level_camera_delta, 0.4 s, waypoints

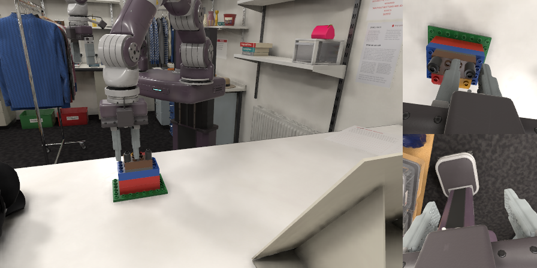R -449 94 1048, 0 100 0, -77 0 64, 94. L -164 254 553, 0 100 0, -95 0 -33, 28. Base. Camera 364, 1 34 94, 100 -3 0

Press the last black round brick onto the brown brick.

R500500500500500500500 L504475515500500500500 B500500500
